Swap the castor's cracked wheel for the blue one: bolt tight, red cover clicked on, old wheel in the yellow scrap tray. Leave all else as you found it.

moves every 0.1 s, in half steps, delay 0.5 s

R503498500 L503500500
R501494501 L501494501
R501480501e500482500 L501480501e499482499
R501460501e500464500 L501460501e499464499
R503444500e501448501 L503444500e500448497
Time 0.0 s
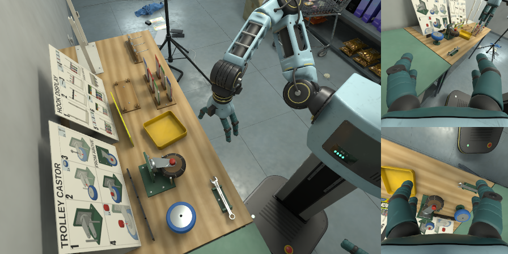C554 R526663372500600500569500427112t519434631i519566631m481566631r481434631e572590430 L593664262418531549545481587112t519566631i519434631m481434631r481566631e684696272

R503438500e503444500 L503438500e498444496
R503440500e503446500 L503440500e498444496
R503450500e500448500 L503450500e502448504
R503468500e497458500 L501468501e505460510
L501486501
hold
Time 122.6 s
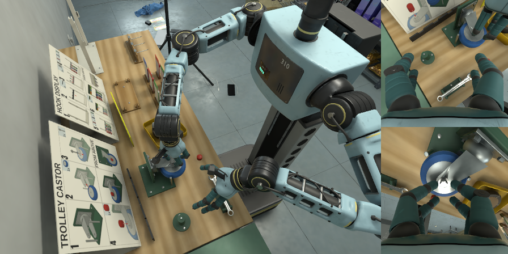C554 R488694356503600508410499543022t518481631i519519631m481518631r481482631e499625427 L514679320437577513520500598112t519564631i519436631m481436631r481564631e619638285

R485498486500350500500e500498500
R491500483500350500500e501502499
R495498482500350500500e500500500
R501498482500350500500e500500500
R505500480500350500500e503502497
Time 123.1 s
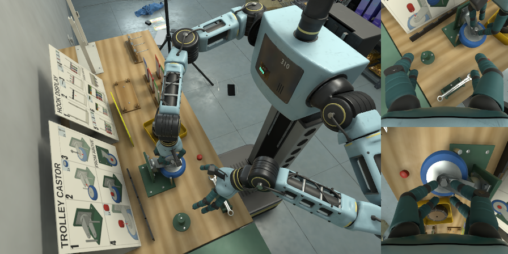C554 R483694356494600507420500439022t518481631i519519631m481519631r481481631e499624427 L514679320437577513520500598112t519564631i519436631m481436631r481564631e619637285

R511498483500350500500e501504499
R515500484500350500500e503506497
R518500489500350500500e500508500
R519498491499352499500e501510501
R521498498499352499500e500508500
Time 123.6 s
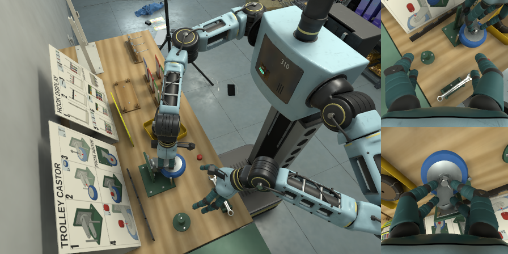C554 R481693351492600498528500404022t518481631i519519631m481519631r481481631e499623427 L514679320437577513520500598112t519564631i519436631m481436631r481564631e619638285

R523500502499350499500e501506499
R523502507499350501500e500504500
R522502509499354501500e501504499
R517502511500372500500
R515502511500396500500t500504500i500494500m500495500r500505500
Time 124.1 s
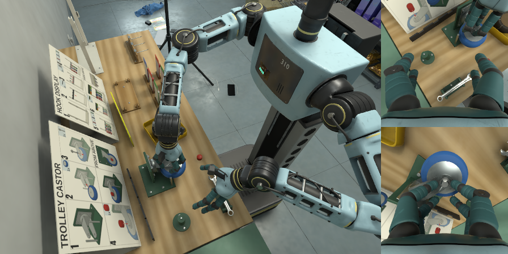C554 R484694348498600492596500470022t518481631i519519631m481519631r481481631e499625427 L514679320437577513520500598112t519564631i519436631m481436631r481564631e619638285

R509500508500436500500
R505500507500468500500i500494500r500505500
R502500504t500504501i500495500m500495500r500505500
Ri500500499
Rt501500500i500498499m500499500r500501500
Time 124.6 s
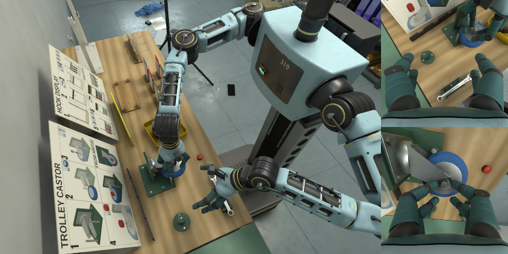C554 R489694349506600494575500567022t518481631i519519631m481519631r481481631e499626427 L514679320437577513520500598112t519564631i519436631m481436631r481564631e619638285

Rt500502498i500493497m500496498r500504498
Rt500507497i500487496m500491496r500509496
R500500503499504499500t500506498m500492497r500508497 L500498503499502499500t500493501i500507501m500506500r500494500
R499500499500528500500t500506498i500488496m500493498r500507498 L503500503494508500500t500487501i500513501m500512500r500488500
R496502496500556500500t500507498i500487495m500494498r500506498 L504502501490516499500t500488500i500513500m500511500r500488500
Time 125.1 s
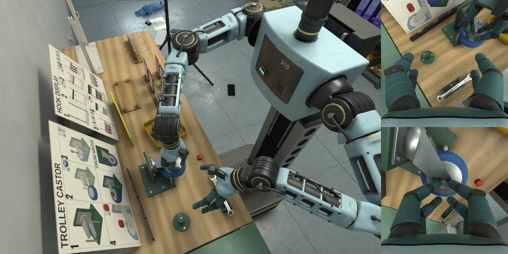C554 R489694350507600495559500581012t518486632i519514632m481512631r481488631e499626427 L514679320437577513520500598112t519564631i519436631m481436631r481564631e619638285

R490502493500594500500t500508497i500486495m500493497r500507497 L507504501482528499500t500489500i500511500m500511500r500489500
R484502494499624501500i500485494r500508496e500498500 L508506500473538500500t500490500i500511500m500511500r500489500
R480502495499642501500e500492500 L511508500463552499500t500489500i500511500m500511500r500489500
R477502498499650501500e500492497 L515510498456564498500t500489500i500511500m500511500r500489500
R478502504500652500500e501494496 L518512498446580497500t500489500i500511500m500511500r500489500
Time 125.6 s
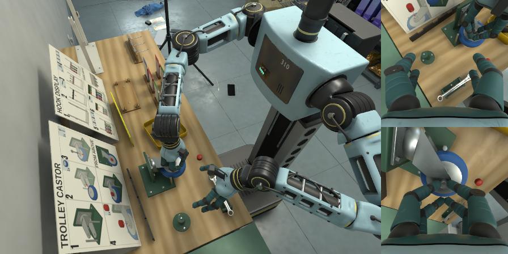C554 R489694349506600495569499573009t518487630i519512631m481506629r481494629e499626427 L514679320438577513524503597091t519553632i519446631m481446632r481554631e619638285

R476502508500652500500e501496496 L521514498439590496500t500489500i500511500m500511500r500489500
R479502514499652501500e500496497 L523514499430602496500t500488500i500512500m500511500r500488500
R481502518499650501500e500498500 L524516498426612495500t500489500i500512500m500512500r500488500
R485502522499652501500e500498500 L524516498428622496500t500494500i500506500m500511500r500494500
R488502525500652500500e501498496 L525518496435626494500t500497499i500506499m500506499r500494499
